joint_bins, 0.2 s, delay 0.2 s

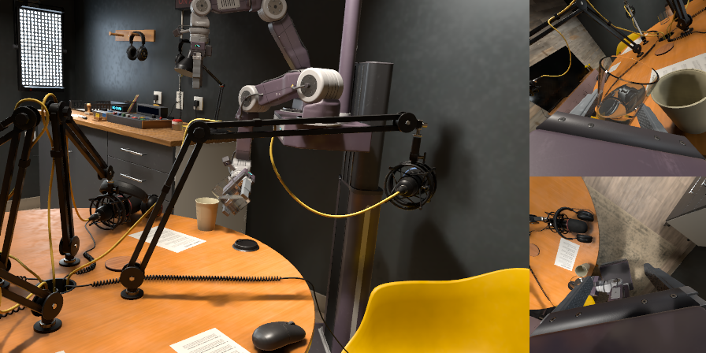R joints -11 21 81 0 77 12, 441 -111 445, 0 0 -100, 0 -100 0, 110. L joints -51 96 81 -43 79 -52, 290 182 101, 8 97 -24, 63 -24 -74, 73. Torso joints 758. Camera 330 1584 497, -9 -97 -21, -99 7 7

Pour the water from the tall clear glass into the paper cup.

128 128 128 128 128 128 255 130 129 124 130 135 111 146 128
